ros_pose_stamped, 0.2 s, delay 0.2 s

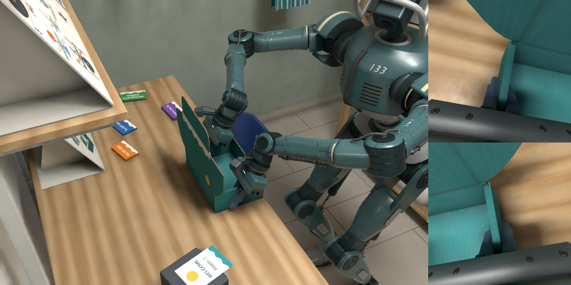R 580 -124 881, 51 -2 -86, -2 -100 1, 9. L 588 96 880, 52 -1 -85, -4 -100 -1, 9. Base. Camera 996 892 1840, -31 -70 -64, -91 42 -2
right_pose: {position: {x: 0.5797, y: -0.1239, z: 0.8811}, orientation: {x: 0.964, y: -0.008, z: 0.265, w: 0.006}}
right_gripper: {position: 0.0094}
left_pose: {position: {x: 0.5884, y: 0.0961, z: 0.8803}, orientation: {x: -0.962, y: 0.019, z: -0.272, w: 0.001}}
left_gripper: {position: 0.0093}
base: {forward: 0.0000, left: 0.0000, turn_left: 0.000}

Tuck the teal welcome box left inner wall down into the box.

right_pose: {position: {x: 0.5813, y: -0.1229, z: 0.8811}, orientation: {x: 0.962, y: 0.000, z: 0.273, w: 0.003}}
right_gripper: {position: 0.0068}
left_pose: {position: {x: 0.5888, y: 0.0986, z: 0.8812}, orientation: {x: -0.960, y: 0.016, z: -0.279, w: 0.008}}
left_gripper: {position: 0.0061}
